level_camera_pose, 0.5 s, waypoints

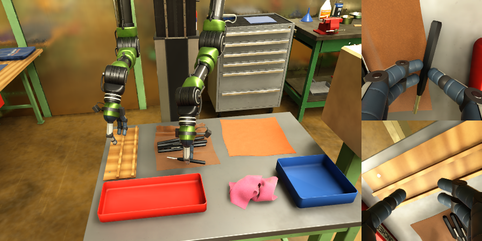R -268 608 845, 1 100 0, 25 0 97, 44, tips 0 -31 146, 12 30 147, -12 30 147. L 1 666 774, -1 100 4, -10 4 -99, 8, tips 0 17 144, 12 -7 146, -12 -10 146. Base. Camera 1560, -2 54 84, 100 4 0
R433652461501600500525500597044t500500500i500500500m500500500 L500667444499600504490504401008t500500500i500500500m500500500 B500500500

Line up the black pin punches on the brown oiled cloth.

L505666458499599511504511401000t500491497i500506497m500508497
